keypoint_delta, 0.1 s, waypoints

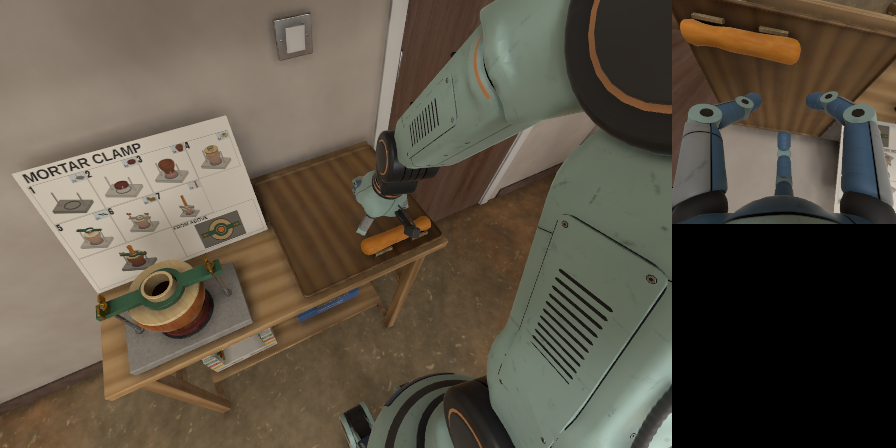R 74 543 418, -11 94 33, -99 -8 -10, 58, tips 0 -37 147, 32 18 147, -32 19 147. Base. Camera 706, 0 82 58, 100 0 0

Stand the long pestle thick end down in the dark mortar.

R569524552516503475529520451t500500500i500500500m501500500 B500500500
